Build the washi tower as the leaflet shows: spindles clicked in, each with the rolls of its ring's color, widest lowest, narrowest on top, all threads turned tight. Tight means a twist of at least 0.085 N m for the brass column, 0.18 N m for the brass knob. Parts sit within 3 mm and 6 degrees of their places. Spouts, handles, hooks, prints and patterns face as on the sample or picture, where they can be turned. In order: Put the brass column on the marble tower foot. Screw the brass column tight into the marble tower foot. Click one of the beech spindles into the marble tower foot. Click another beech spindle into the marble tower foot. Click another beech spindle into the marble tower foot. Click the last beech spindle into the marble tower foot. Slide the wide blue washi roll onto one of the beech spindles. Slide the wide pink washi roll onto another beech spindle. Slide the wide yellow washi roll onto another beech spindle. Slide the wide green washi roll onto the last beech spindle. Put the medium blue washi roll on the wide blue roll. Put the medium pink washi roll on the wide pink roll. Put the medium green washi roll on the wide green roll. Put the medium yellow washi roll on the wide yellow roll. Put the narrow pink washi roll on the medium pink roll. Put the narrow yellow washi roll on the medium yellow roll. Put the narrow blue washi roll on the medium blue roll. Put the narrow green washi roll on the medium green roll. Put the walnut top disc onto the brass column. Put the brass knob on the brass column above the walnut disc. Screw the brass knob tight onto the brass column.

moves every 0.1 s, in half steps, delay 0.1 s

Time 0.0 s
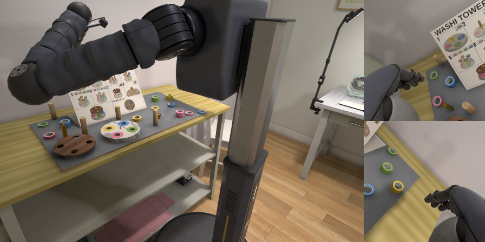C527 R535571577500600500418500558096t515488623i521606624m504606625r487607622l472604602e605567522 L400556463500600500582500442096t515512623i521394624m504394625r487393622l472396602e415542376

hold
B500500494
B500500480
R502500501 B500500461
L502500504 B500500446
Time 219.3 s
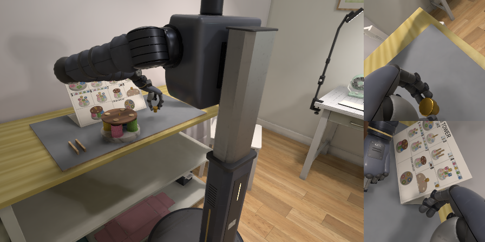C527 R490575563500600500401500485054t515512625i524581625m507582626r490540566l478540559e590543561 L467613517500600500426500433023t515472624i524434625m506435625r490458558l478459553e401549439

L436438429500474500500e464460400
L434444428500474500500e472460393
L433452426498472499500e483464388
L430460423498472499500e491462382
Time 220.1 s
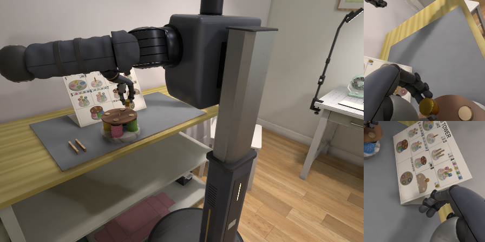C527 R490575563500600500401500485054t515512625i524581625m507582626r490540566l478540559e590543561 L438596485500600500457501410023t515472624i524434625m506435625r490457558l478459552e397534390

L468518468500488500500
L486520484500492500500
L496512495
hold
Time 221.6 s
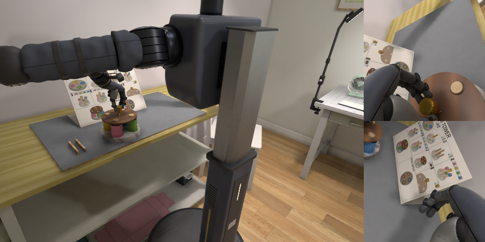C527 R490575563500600500401500485054t515512625i524581625m507582626r490540566l478540559e590543561 L433600480500600500463500407023t515472624i524434625m506435625r490457558l478459552e400534384

L498506499
L501508498
L503508499
L500506500
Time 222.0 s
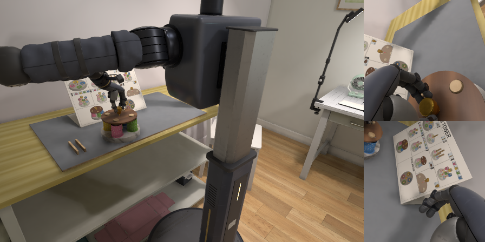C527 R490575563500600500401500485054t515512625i524581625m507582626r490540566l478540559e590543561 L433602480500600500463500407023t515472624i524434625m506435625r490457558l478459552e400535384

L500506500
L500506500
hold
hold
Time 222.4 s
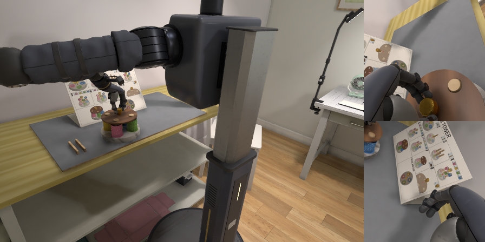C527 R490575563500600500401500485054t515512625i524581625m507582626r490540566l478540559e590543561 L433603480500600500463500407023t516472624i524434625m506435625r490457558l478459552e400535384

hold
L500500500500522500500t500491498i499505500m500504499r499500499l501499499
L500500500500546500500i499505499r499500498
L500500500500564500500t500491498l500499499
L500500500500576500500r500499499
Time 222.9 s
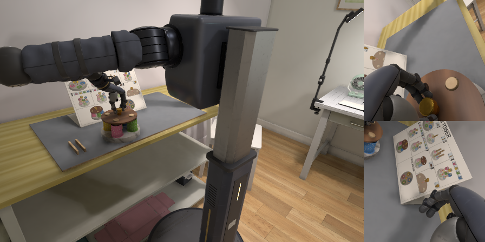C527 R490575563500600500401500485054t515512625i524581625m507582626r490540566l478540559e590543561 L433603480500600500444500417022t516472624i524434626m507435625r490457557l479459552e398535388

L502500501500586500500
L502500501500594500500e484510575
L502498501500598500500
L502498501500598500500
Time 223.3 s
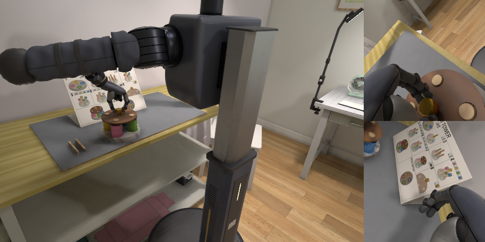C527 R490575563500600500401500485054t515512625i524581625m507582626r490540566l478540559e590543561 L433603480500600500405500468022t515472624i524434625m507435625r490457556l478458551e395538403

L503500499500598500500
L503500499500600500500e500504592
L501498498499600502500
L501498498501598503500
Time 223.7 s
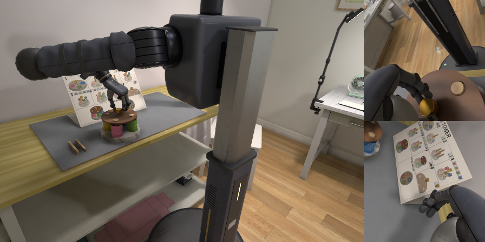C527 R490575563500600500401500485054t515512625i524581625m507582626r490540566l478540559e590543561 L433603480501600500408501540022t515472624i524434625m507435625r490457556l478458551e395540421

L502500497501598503500e512496576
L502500497499598502500
L501498498500598500500e513468570
L501498498500598500500e513442567
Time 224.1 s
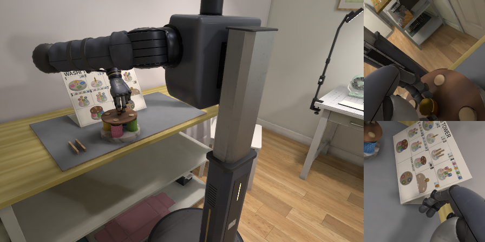C527 R490575563500600500401500485054t515512625i524581625m507582626r490540566l478540559e590543561 L434603480500600500459500591022t515472624i524435625m507436625r490457556l478458551e397537436

L501498498499598502500e514434561
L499498497499598502500e514448546
L499498497500584500500e514454535
L499498497500564500500e512456526
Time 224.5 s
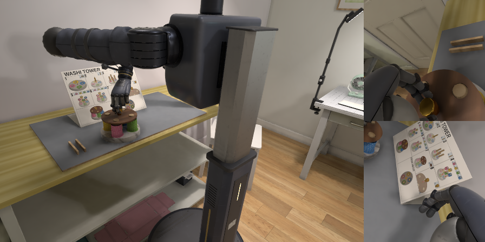C527 R490575563500600500401500485054t515512625i524581625m507582626r490540566l478540559e590543561 L434603480500600500530500595022t515472624i524435625m507436625r490457556l478458551e400525447

L499500497500540500500
hold
hold
L500498500500500500500
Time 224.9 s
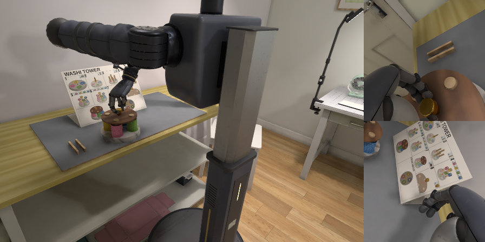C527 R490575563500600500401500485054t515512625i524581625m507582626r490540566l478540559e591543561 L434603480500600500552500585022t515473625i524435625m507436625r490457556l478458551e401522449

L498500499t500495499i500502500m500502499
Lt500501500i500499500m500499500
Lt500502500i500498500m500498500
L500500500500496500500t500502500i500497500m500497500
L500500500500476500500t500503500i500496500m500496500
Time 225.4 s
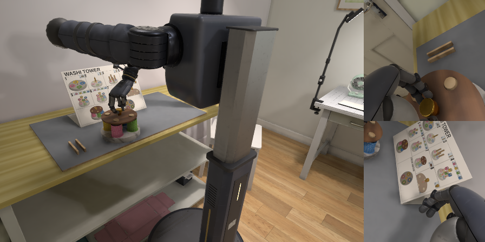C527 R490575563500600500401500485054t515512625i524581625m507582626r490540566l478540559e591543561 L434603479500600500552500585026t515475625i524433625m507434625r490457556l478458551e401522449

L500500500500452500500t500503500m500496500
L500500500500428500500m500497500r500501501l500500501e493512481
L500500500500410500500t500501500m500498500r500502503l501502503
L500500500501402498500r500503504l501503504e484512462
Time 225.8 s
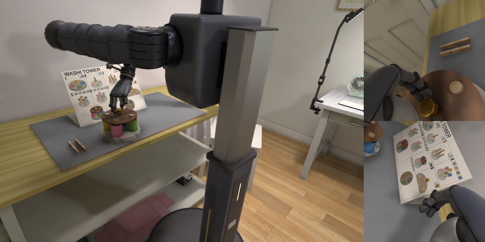C527 R490575563500600500401500485054t515512625i524581625m507582626r490540566l478540559e590543561 L434603479500600500513500599033t515478625i524430625m507430625r490457557l478458552e400525445

L500500500501400498500r500502506l500501504
L499500502500400500500r500500504l500500503
L500500500500400500500r500500504l501500502e482510437
L500500500500400500500l501500502
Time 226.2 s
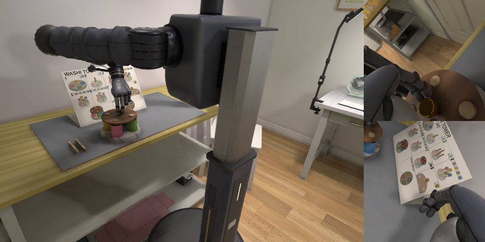C527 R490575563500600500401500485054t515512625i524581625m507582626r490540566l478540559e590543561 L434603480500600500442500581033t515478625i524430625m507429625r490459563l478460556e396527433

L498500499501400498500r500500502e485504418
L498500499501400498500r500500502l500500502
L498498499500400500500e493496409
L501498498500400500500
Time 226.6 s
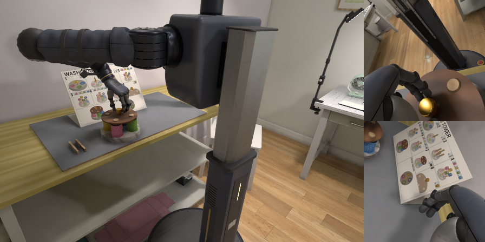C527 R490575563500600500401500485054t515512625i524581625m507582626r490540566l478540559e590543561 L433603480500600500402500520033t515478625i524430625m507429625r490460566l478461559e393528415

L501500498502400501500
L500500500502400501500e508490411
L498500499501402498500
L500500500501414498500
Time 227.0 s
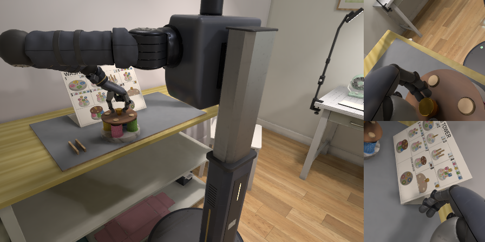C527 R490575563500600500401500485054t515512625i524581625m507582626r490540566l478540559e590543561 L433603480499600500415499448033t515478625i524430625m507429625r490460566l478461559e395526397

L501500498500428500500
L503498499500434500500
Re500500500 L503500499500436500500e511516467
L501500498500436500500e513534468
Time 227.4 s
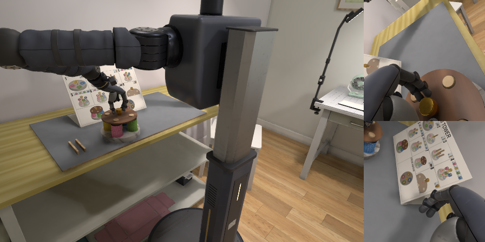C527 R490575563500600500401500485054t515512625i524581625m507582626r490540566l478540559e590543561 L433603480500600500454500411033t515478625i524430625m507429625r490460566l478461559e398527388

L498500499500434500500t500496500i500503500m500503500e511540479
L497500501500438500500t500494500i500505500m500505500
L497500501502446501500t500494500i500505500m500505500
L498498503502466501500t500495500i500501500m500502500
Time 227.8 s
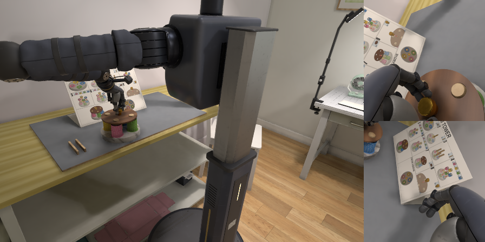C527 R490575563500600500401500485054t515512625i524581625m507582626r490540566l478540559e590543561 L433603479500600500498500400026t515474625i524433626m507432626r490460566l478461559e399533385

Lt500497499i499502499m500501499r500500499
L500500500500516500500t501492498i499503499m500503499r500500497l501500498
L500500500500540500500t501491497i499504499m500503498
L500500500500556500500t501491498i500505499m500504499r500500497l501500497
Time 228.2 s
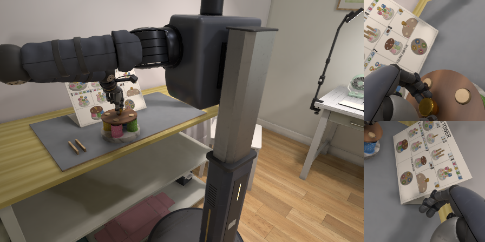C527 R490575563500600500401500485054t515512625i524581625m507582626r490540566l478540559e590543561 L433603479500600500499500400023t515472624i524433625m507434625r490460564l479461558e399533385

L500500500500564500500t500492498r500500497
L499500502500566500500i499506499r500500497l501500498
L499500502500568500500r500500497l500500498e489484526
L500500500500570500500
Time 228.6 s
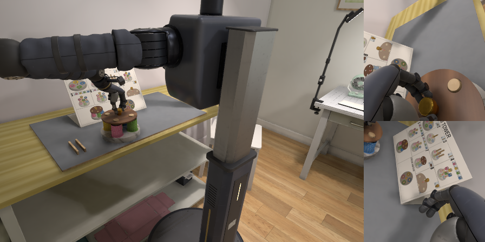C527 R490575563500600500401500485054t515512625i524581625m507582626r490540566l478540559e590543561 L433603480500600500454500411022t515472624i524434625m507434625r490460561l479461555e398530388

L502500501500572500500r500499497l500500498
L502500501500582500500
L500500500500594500500i500505499r500499498l500499498
L502500501500602500500e487508589
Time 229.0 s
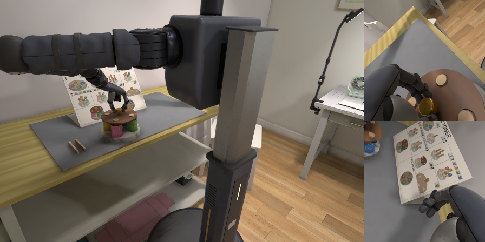C527 R490575563500600500401500485054t515512625i524581625m507582626r490540566l478540559e590543561 L433603480500600500413500450022t515472624i523434625m507434625r490459558l479460553e395531399

L502500501500602500500r500499498
L503498499500602500500
L503500499500602500500t500491498r499499499l500499499e502498595
L501500498499602502500
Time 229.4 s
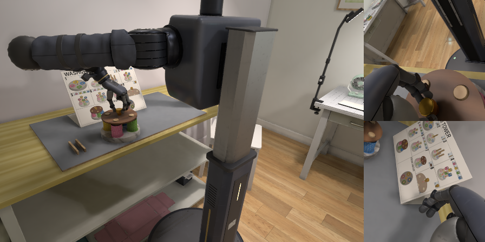C527 R490575563500600500401500485054t515512625i524581625m507582626r490540566l478540559e590543561 L433603480501600501403501524022t515472624i524435625m507435625r490458556l478459552e394532419

L501498498501600503500
L503500499501600503500e514484579
L501500498499602502500
L501498498499602502500e518484565
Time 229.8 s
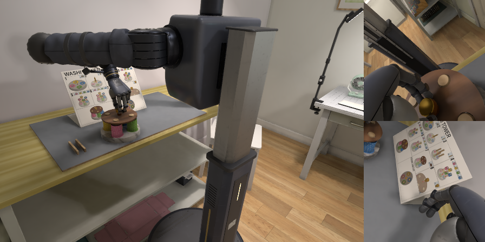C527 R490575563500600500401500485054t515512625i524581625m507582626r490540566l478540559e590543561 L434603480500600501445500583022t515472624i524435625m507435625r490458556l478459551e397530436

L501498498500600500500
L499500497500600500500e514482542
L499500497502598501500
L501498498501582503500e513478529
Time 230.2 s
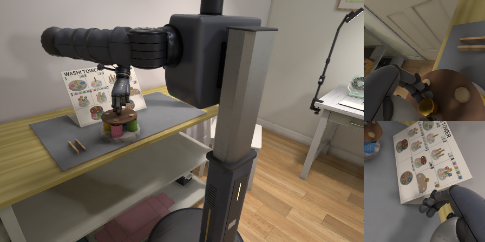C527 R490575563500600500401500485054t515512625i524581625m507582626r490540566l478540559e590544561 L434603480501600500517500599022t515472624i524435625m507435625r490458556l478459551e400527446

L501498498499560502500e510466522
L499500497500532500500e510468518
L499498497500510500500
hold
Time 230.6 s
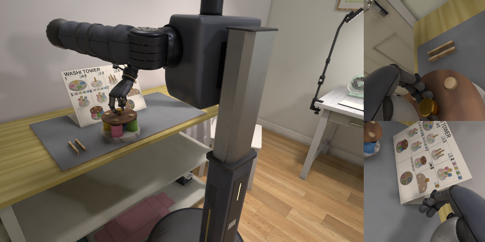C527 R490575563500600500401500485054t515512625i524581625m507582626r490540566l478540559e590543561 L434603480500600500552500585022t515472624i524435625m507435625r490458556l478459551e402521449

L498498499500500500500
hold
L501498498t501492498i499503499r500499500
L501500498t500497500i500501500m500501500
Lt500501500i500499500m500499500r500501500
Lt500502500i500498500m500498500r500501500
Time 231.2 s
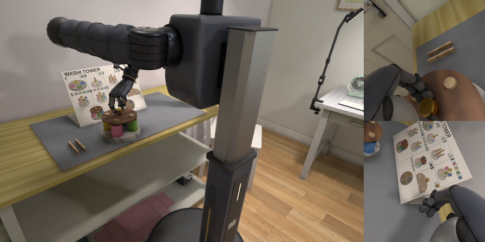C527 R490575563500600500401500485054t515512625i524581625m507582626r490540566l478540559e590543561 L434603479500600500552500585025t515474625i524434626m507434625r490458556l478459551e402521449

L500500500500496500500t500503500i500497500m500496500
L500500500500478500500t500504500i500496500m500495500
L500500500500456500500m500497500
L500500500500430500500t500502500i500498500r500500503l500500503
L500502500501410498500r500501504l500501503
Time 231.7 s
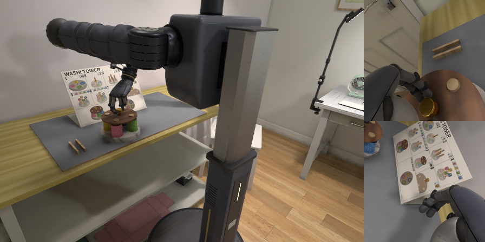C527 R490575563500600500401500485054t515512625i524581625m507582626r490540566l478540559e590543561 L434603479500600500532500595033t515478625i524430626m507430625r490458556l478459551e401524447

L500500500501402498500t500499500r500501507l501502506e482514461
L498500499500400500500m500499500
L499500502500400500500r500500504l500500503e482506446
L500500500501400498500r500500502l500500502
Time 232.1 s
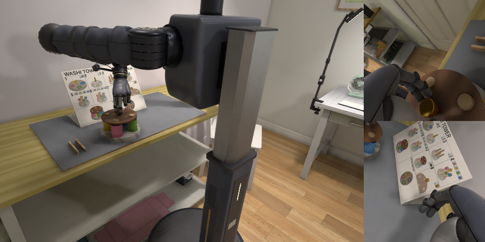C527 R490575563500600500401500485054t515512625i524581625m507582626r490540566l478540559e590543561 L434603480500600500460500592033t515477625i524430626m507429625r490459563l478461557e397526437

L500498500500400500500r500500502
Re500500500 L498500499500400500500e484504419
L498500499500400500500l501500501
L498500499501400498500
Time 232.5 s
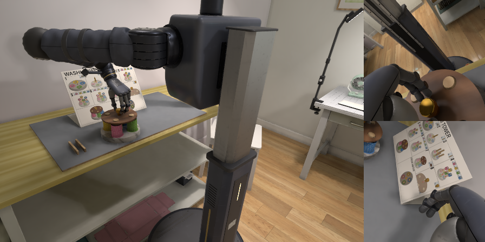C527 R490575563500600500401500485054t515512625i524581625m507582626r490540566l478540559e590543561 L433604480500600500408500539033t515477625i524430626m507429625r490459566l478461559e394528421

L500500500501400498500e498498405
L499500497500400500500
L499500497500400500500
L501500498502402501500e511488422
